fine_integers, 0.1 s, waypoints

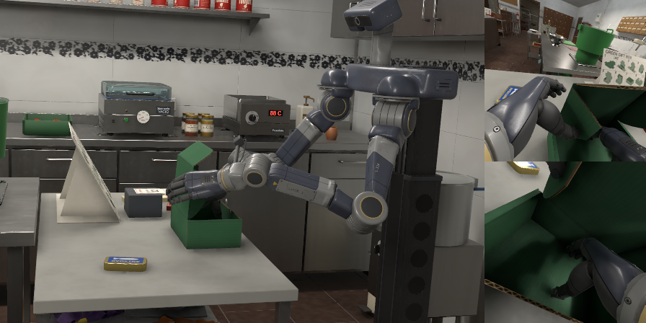R 552 -21 17, 2 0 -100, 100 2 2, 84, tips 15 -3 124, 21 96 126, 4 95 125, -13 97 122, -28 97 106. L 626 96 156, 17 -79 -58, -98 -10 -15, 86, tips 14 5 124, 21 -96 126, 4 -96 125, -12 -97 122, -28 -98 106. Base. Camera 992 1911 544, -27 -95 -16, -96 27 5
55219,-2089,1657,21924,22382,216,8371,1469,-309,12442,2099,9645,12554,369,9480,12510,-1263,9654,12171,-2756,9715,10593,62584,9570,15596,17303,-16885,10319,8638,1373,538,12371,2083,-9615,12568,430,-9584,12540,-1214,-9694,12177,-2769,-9758,10575,0,0,0

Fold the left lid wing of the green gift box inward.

54921,-2152,494,22036,22397,41,8465,1492,-213,12456,2090,9675,12574,467,9981,12615,-1260,9668,12170,-2757,9716,10592,66433,7489,15308,19183,-14858,10937,8595,1641,464,12444,2079,-9633,12565,434,-9603,12540,-1210,-9713,12175,-2745,-9682,10623,2,12,-5
